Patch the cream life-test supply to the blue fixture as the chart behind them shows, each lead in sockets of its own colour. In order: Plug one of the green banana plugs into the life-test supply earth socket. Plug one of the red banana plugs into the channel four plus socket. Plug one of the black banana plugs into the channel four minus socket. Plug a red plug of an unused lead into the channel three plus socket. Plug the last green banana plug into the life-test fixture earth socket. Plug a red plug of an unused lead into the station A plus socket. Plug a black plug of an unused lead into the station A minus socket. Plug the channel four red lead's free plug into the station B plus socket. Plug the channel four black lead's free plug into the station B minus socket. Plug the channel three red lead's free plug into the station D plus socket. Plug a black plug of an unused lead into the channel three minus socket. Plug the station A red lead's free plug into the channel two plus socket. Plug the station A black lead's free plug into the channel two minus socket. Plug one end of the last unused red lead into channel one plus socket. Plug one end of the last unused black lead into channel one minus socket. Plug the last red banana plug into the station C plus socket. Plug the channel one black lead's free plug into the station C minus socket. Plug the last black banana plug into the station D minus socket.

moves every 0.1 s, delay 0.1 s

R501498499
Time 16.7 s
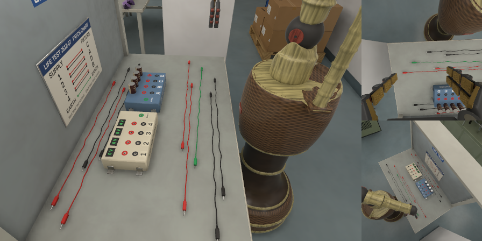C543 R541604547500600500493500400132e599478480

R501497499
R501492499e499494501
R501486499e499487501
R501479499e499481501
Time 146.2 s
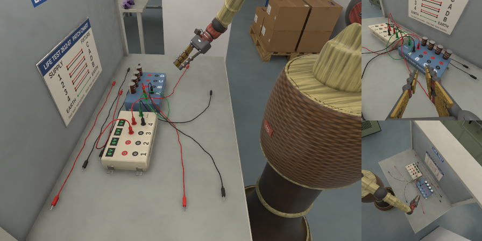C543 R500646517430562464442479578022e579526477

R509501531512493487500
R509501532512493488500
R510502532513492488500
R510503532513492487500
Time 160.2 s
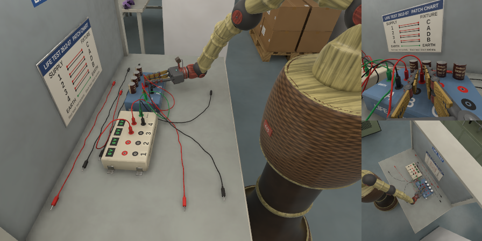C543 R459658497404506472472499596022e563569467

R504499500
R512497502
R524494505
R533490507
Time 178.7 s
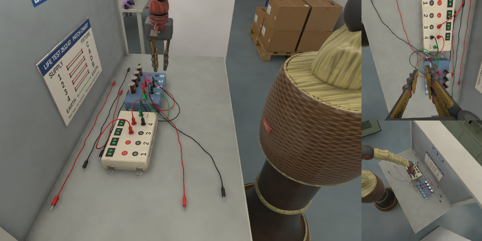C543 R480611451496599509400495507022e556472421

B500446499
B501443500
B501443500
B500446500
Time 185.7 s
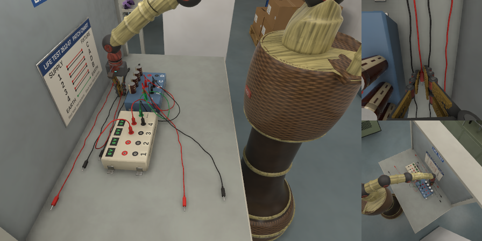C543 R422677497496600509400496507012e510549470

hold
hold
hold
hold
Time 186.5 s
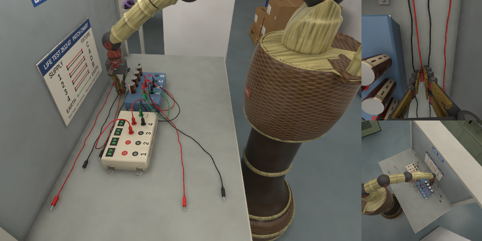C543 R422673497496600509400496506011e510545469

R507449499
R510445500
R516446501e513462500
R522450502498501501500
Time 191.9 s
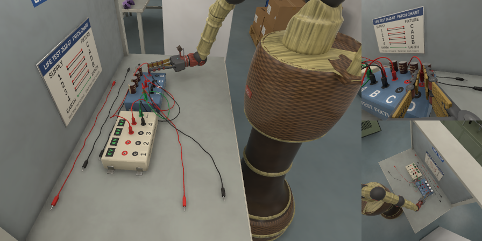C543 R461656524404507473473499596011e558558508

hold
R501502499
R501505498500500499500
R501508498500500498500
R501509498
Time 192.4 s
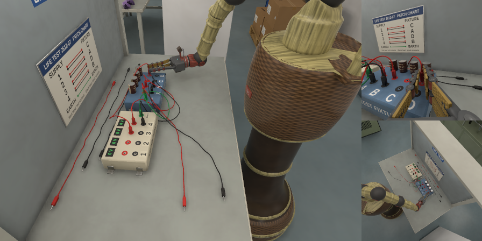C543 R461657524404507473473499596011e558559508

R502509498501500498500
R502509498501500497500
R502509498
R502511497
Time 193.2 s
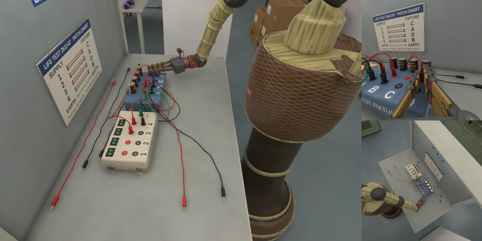C543 R461659524404507472472498596011e558562508

R501499499499500499500
R501497499499501500500
R501496499
hold
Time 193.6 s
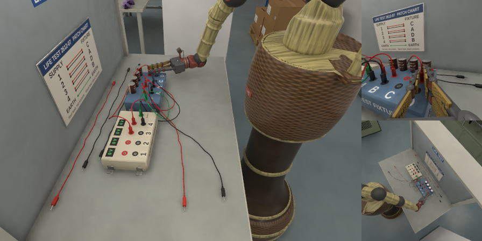C543 R461659524404507472472499596011e558561508

hold
R501496499500500501511
hold
hold
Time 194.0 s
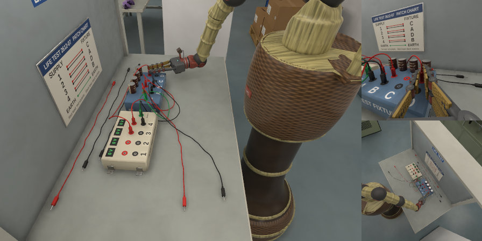C543 R461659524404507473473499596011e558560508

hold
hold
hold
R505498500
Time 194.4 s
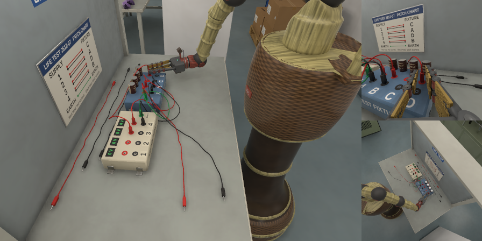C543 R461659524404507473473499596022e558560508

R513497502
R524494505
R532488508500499500500
R534478507503496500500
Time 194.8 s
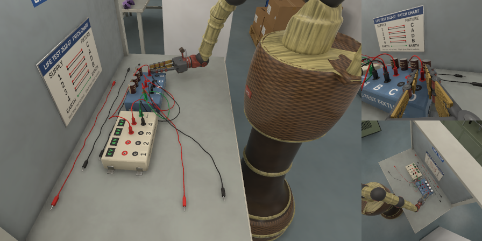C543 R465658525404507473473499596022e561558509

R531467505508491501500
R525458499512487502500
R519456492513485502500
R514458484512484502500e507467496
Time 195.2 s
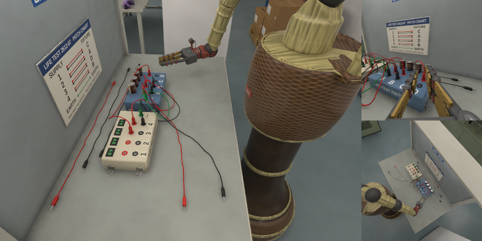C543 R478646527407509464463489592022e568546514

R509462476512484503500
R505467470513484504500
R503474466513484504500
R501477464512484504500
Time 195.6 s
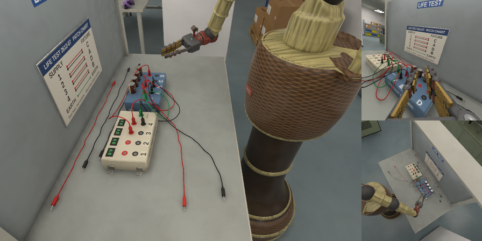C543 R482631518416514447446472579022e570531510

R500481463512484504500
R499484463512484505500
R499486463512484505500
R499489463512485505500e491491481
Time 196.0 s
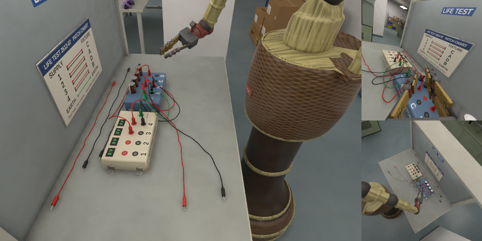C543 R482624504428521434433456559022e567522504

R498490464511485506500e492491482
R498490464511485506500
R497490465511485506500
R498493465511484506500
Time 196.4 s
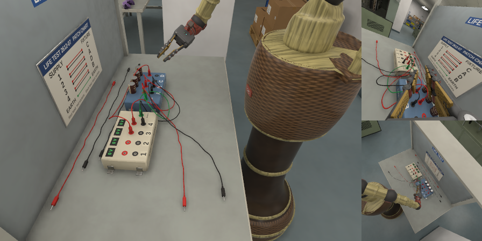C543 R481620489441528424426442536022e564516496

R498494466511484506500
R497493467511485506500
R497493467510485507500
R497493468510485507500
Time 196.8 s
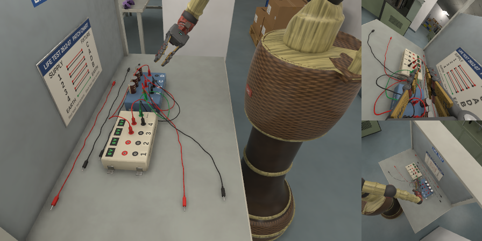C543 R480618476455535418426433512022e561512489

R497495468510485507500
R496495468510485507500
R496495468509485508500
R496495469509485508500
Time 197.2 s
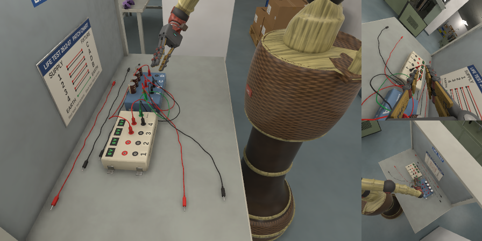C543 R477617461471545416435426483022e557508481

R496496469509485508500
R495495469509485508500
R496496469509485508500
R495496470508485508500
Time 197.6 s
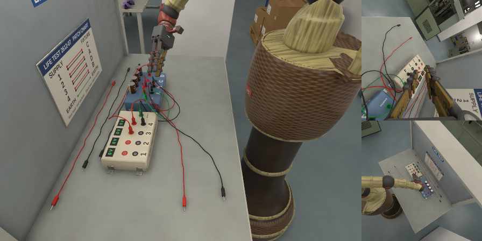C543 R475615448483554417450423460022e554504473

R495497470508485508500
R494497470508484508500
R494497469508484508500
R493497470508485508500
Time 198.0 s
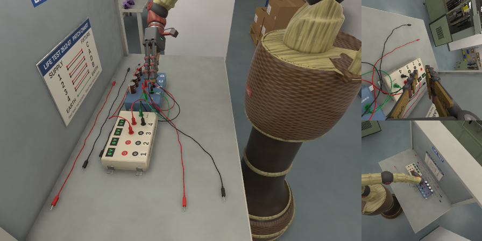C543 R472615435495562422471424442022e551502465

R493497470508485508500
R493497470507484508500
R492498471507484508500
R490498471507485508500
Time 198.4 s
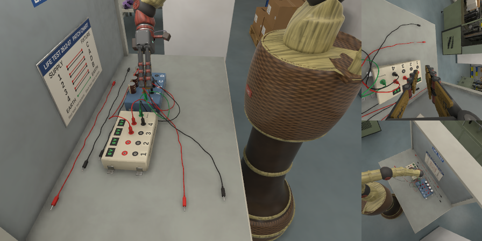C543 R469614422505571430494430429022e548501456

R489497471507484509500
R490499471507484509500
R487498472507484509500
R486499473506484508500
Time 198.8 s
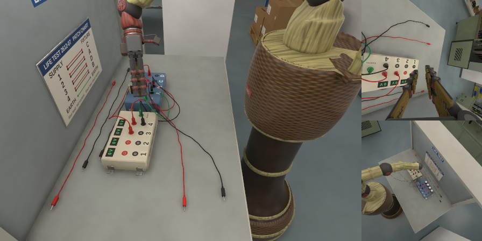C543 R464614410511579439520439424022e544501447

R483499474506484508500
R481501475506484508500
R479501477506484508500
R476503480506484508500
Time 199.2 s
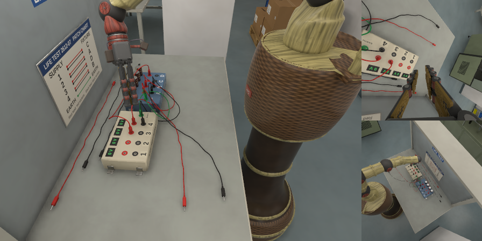C543 R457615398515586451544450426022e538504439

R473504483506484509500
R471507488506484509500
R469509492506484509500
R468513496506484508500
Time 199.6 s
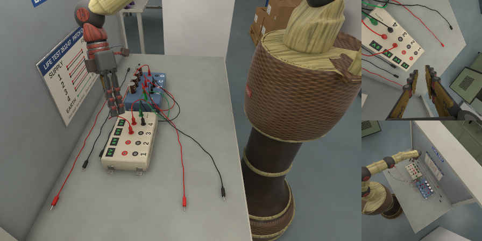C543 R445618390515591462566462435022e530511431

R468516500506484508500
R470521503506484508500
R473525504506484509500
R477530504506484509500
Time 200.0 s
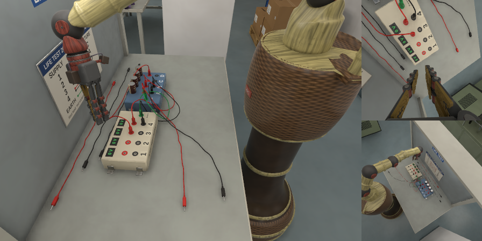C543 R431625389513596474583475451022e520523426

R481534504506484509500
R485538504506484508500
R488541503506484508500
R492542503505487507500
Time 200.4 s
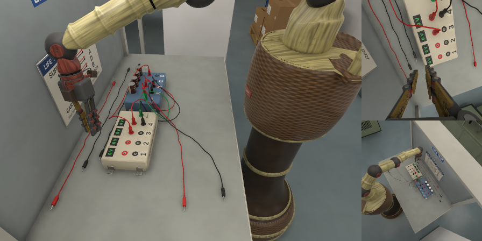C543 R422640390507599486595489471022e515537422

R496541503503492505500
R499536503501496503500
R501530503
R501523502e485506497
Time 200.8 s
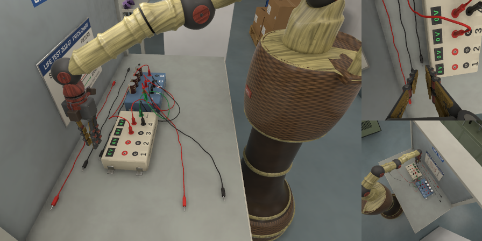C543 R419657390503600492599496484022e513550420

R502518501e486498497
R502509501
hold
hold
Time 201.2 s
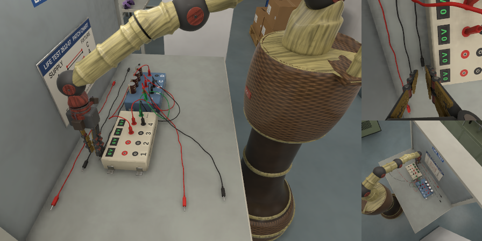C543 R419667390502600491599496484022e510550419

hold
R503499502
hold
R502498501
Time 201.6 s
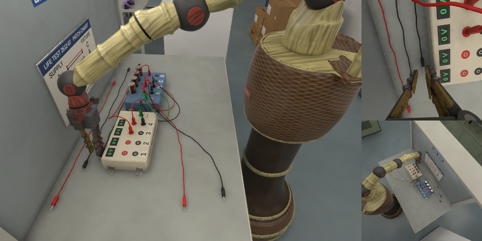C543 R419666390502600491599497484022e510550419

hold
hold
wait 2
R503497503
hold
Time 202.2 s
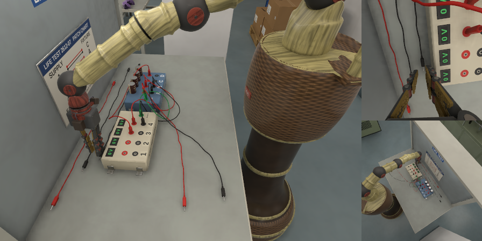C543 R419666390502600491599497484022e510550419

R502497503
hold
hold
R505502508500499500497
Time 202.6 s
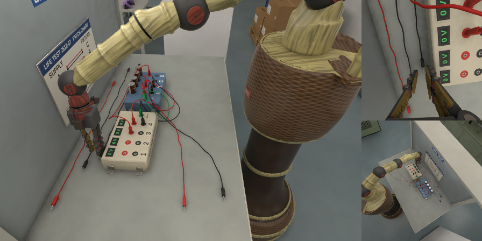C543 R419666391502600491599497484022e510550419

R507506515500497501500
R508512517500496501500
R506514514500496501500
R505515509500496500500
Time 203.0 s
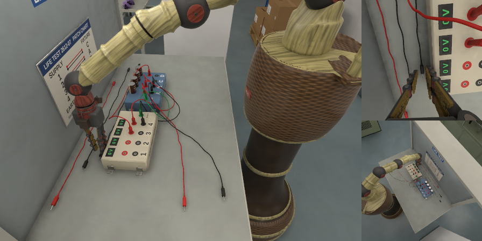C543 R420670396501600491599498488022e510549421

R502513505500496500500
R502510502
R502506501500499501500
R502502501
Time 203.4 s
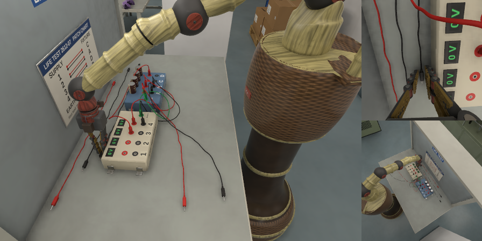C543 R421676397502600492600497492019e510555422

hold
hold
hold
hold
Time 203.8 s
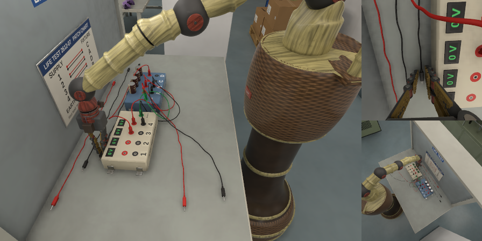C543 R421676397502600492600498492019e510555422

R502501501499499500481
hold
hold
R502501501500500501500
hold
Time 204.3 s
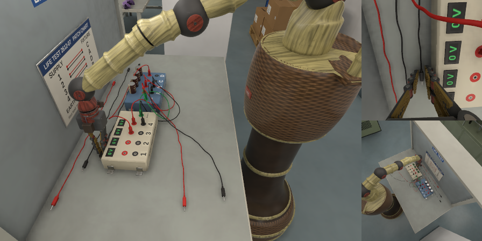C543 R421676397502600491600497493018e510556422

hold
hold
hold
hold
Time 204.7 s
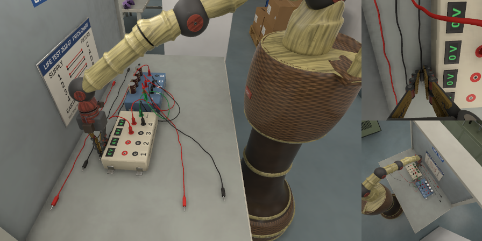C543 R421677397502600492600498493012e510556422

hold
R502490501
R502479501
R502464501
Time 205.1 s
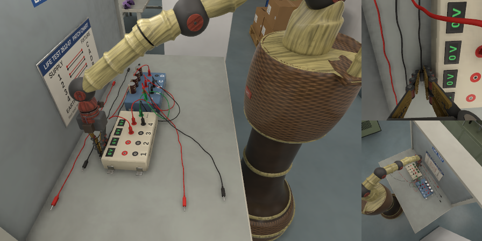C543 R421676397502600492600498493011e510554422

R505454501
R506447501
R508443501
R511443501501499500500
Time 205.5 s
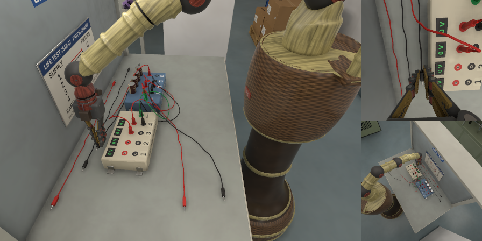C543 R422662397501600491600499493011e512537423

R514446501503498501500
R517452501508495503500e515464491
R518458502512492506500e521467487
R520465502514491508500
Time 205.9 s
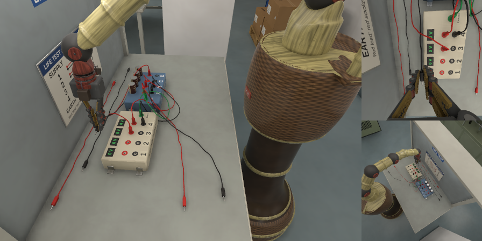C543 R427638398498600496600502497011e518515422

R522469502515491508500
R524474503515490508500
R524476504515490508500
R526480504515490508500
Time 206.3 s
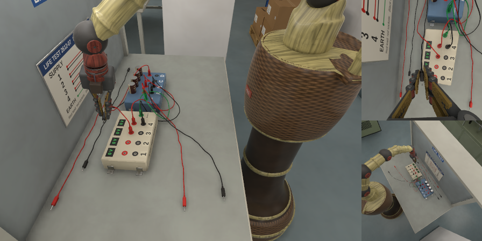C543 R436625398484598515598514512011e531500416

R526482503515491509500
R527485503515491509500
R527486504515491508500
R527488504515491508500
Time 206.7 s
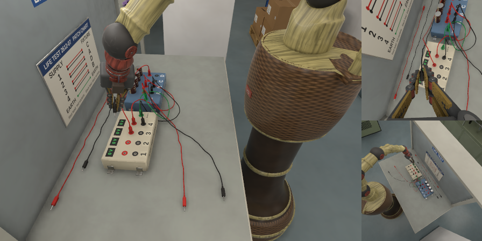C543 R446618399469590531593522529011e544491412

R527490504515491509500
R528493504515490509500
R528494504515490509500
R528496505514491508500
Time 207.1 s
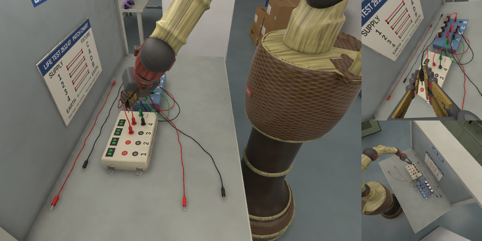C543 R456615400455578543586525544011e556489410

R528498506514491508500
R527502507514491509500
R526507508515491509500
R522513509515491509500
